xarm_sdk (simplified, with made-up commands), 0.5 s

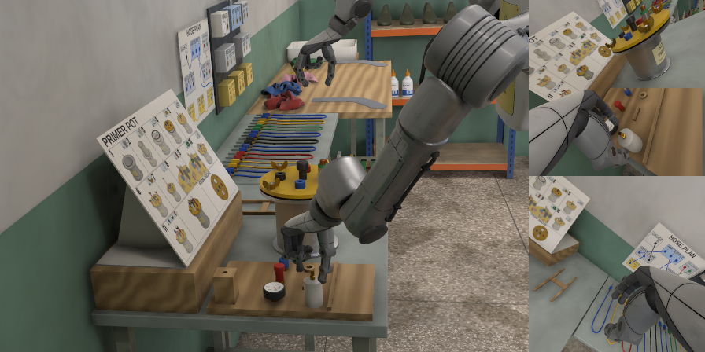R 562 -371 303, 0 0 -100, 100 1 0, 44, tips 14 20 134, 26 81 135, 7 81 136, -11 44 71. L 509 340 90, 0 0 -100, -77 63 0, 29, tips 14 -20 134, 17 -82 136, 7 -47 80, -11 -44 71. Base. Camera 365 1463 687, 18 -92 -34, -98 -17 -6
right.set_servo_cartesian([562.3, -370.7, 302.6, 179.7, 0.0, 90.8])
right.set_gripper_position(365)
right.move_thumb(13.6, 20.4, 134.1)
right.move_index(25.7, 81.1, 135.2)
right.move_middle(6.6, 81.1, 135.6)
right.move_ring(-10.8, 43.8, 70.9)
left.set_servo_cartesian([509.4, 340.1, 90.2, -180.0, -0.1, -129.2])
left.set_gripper_position(235)
left.move_thumb(13.5, -19.5, 133.6)
left.move_index(16.6, -82.0, 135.9)
left.move_middle(6.9, -46.8, 80.2)
left.move_ring(-10.6, -43.6, 71.4)
base.move(0.0, 0.0, 0.0)

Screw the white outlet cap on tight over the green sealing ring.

right.set_servo_cartesian([562.5, -370.7, 302.5, 179.7, 0.0, 90.8])
right.move_thumb(13.8, 20.6, 134.1)
right.move_index(25.6, 81.4, 135.1)
right.move_middle(6.6, 81.2, 135.6)
right.move_ring(-10.8, 43.7, 70.6)
left.set_servo_cartesian([508.0, 337.8, 68.7, -179.9, 0.0, -129.2])
left.set_gripper_position(233)
left.move_thumb(13.4, -19.3, 133.6)
left.move_index(16.3, -81.5, 136.2)
left.move_middle(6.8, -46.8, 79.7)
left.move_ring(-10.6, -43.6, 70.9)
base.move(0.1, 0.0, 0.0)
